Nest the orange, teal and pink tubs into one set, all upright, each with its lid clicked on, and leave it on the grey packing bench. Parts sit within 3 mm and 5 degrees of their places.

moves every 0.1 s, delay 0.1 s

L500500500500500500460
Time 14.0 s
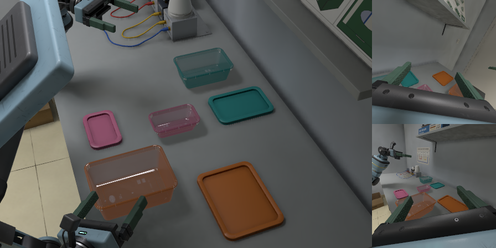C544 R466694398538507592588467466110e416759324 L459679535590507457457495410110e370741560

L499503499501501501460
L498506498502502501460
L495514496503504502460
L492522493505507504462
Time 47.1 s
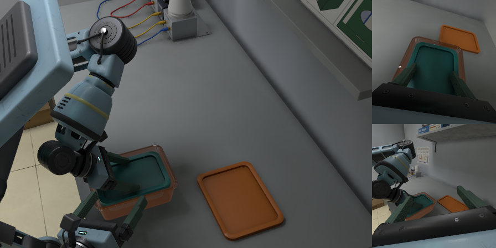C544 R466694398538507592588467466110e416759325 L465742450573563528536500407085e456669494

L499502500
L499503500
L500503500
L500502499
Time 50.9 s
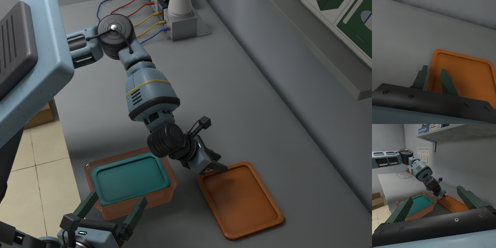C544 R466694398538507592588467466110e416759325 L524752467567570526536500407033e455680515

L506513501
L502508500
L501502500
L500502500500500501467
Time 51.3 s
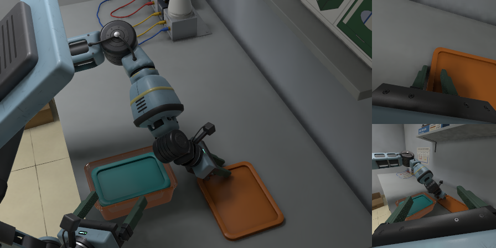C544 R466694398538507592588467466110e417759325 L527758468567570526536500407033e456683513

L499503500
L499503500
hold
hold
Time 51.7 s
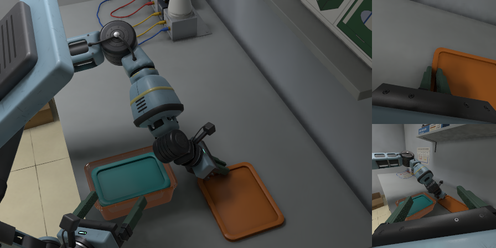C544 R466694398538507592588467466110e417759325 L527758468567570526536500407013e456683513

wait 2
L500500500
L499496500500501500500
L499487501500503500500
L498477503500506500500
L497472505500510500500
L495471507500514500500e485480527
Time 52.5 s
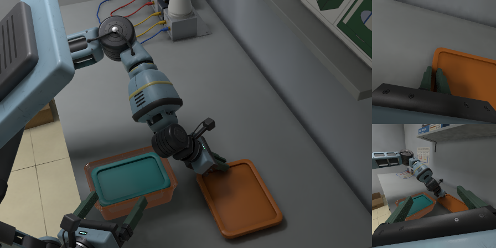C544 R466694398538507592588467466110e417759325 L527753469568570522531500405013e455680517

L495470507500517500500e482479529
L495470506500518500500e480480529
L494470505500518500500
L494471504499519500500e479493530
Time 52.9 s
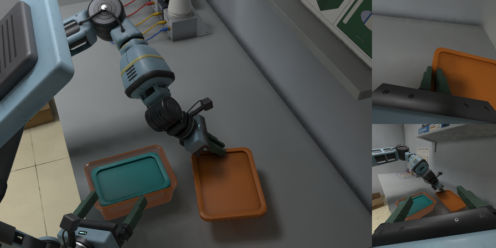C544 R466694398538507592588467466110e416759325 L525740471571570506508501400013e447672528

L494473503499519500500e480501530
L492477503500518500500
L488483502500518500500
L484489501500519500500e482506523
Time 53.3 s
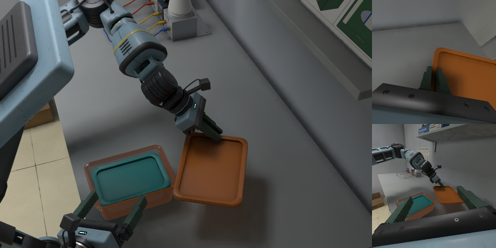C544 R466694398538507592588467466110e416759325 L522729473570570486481500402013e439670540

L482496501500519500500e483514524
L480501500500519500500e484511520
L479504499500519500500e484507517
L478505497500519500500e485506515
